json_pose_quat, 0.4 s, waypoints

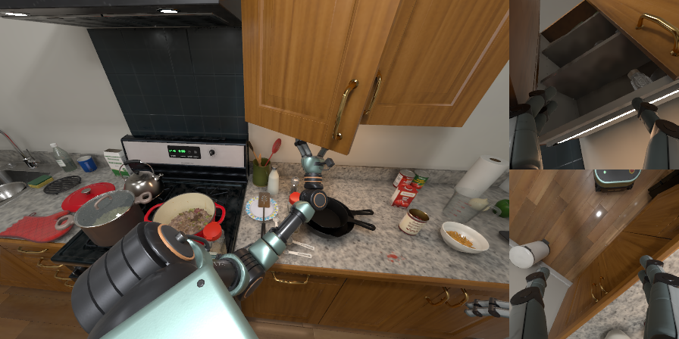R 657 -237 1081, 0 0 -100, 0 100 0, 126, tips 0 -75 146, 12 74 147, -12 74 147. L 648 386 1395, 45 47 76, 89 -30 -34, 110, tips 0 65 146, 12 -62 147, -12 -63 147. Camera 113 68 1643, 53 63 -57, 77 -64 0
{"right": {"position": [0.657, -0.237, 1.081], "rotation": [0.001, 0.000, -1.000, 0.001], "gripper": 0.126, "thumb": [0.000, -0.075, 0.146], "index": [0.012, 0.074, 0.147], "middle": [-0.012, 0.074, 0.147]}, "left": {"position": [0.648, 0.386, 1.395], "rotation": [0.592, -0.345, -0.045, -0.727], "gripper": 0.110, "thumb": [0.000, 0.065, 0.146], "index": [0.012, -0.062, 0.147], "middle": [-0.012, -0.063, 0.147]}}

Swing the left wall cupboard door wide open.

{"right": {"position": [0.657, -0.238, 1.081]}, "left": {"position": [0.579, 0.379, 1.408], "rotation": [0.606, -0.322, -0.126, -0.716], "index": [0.012, -0.063, 0.147]}}
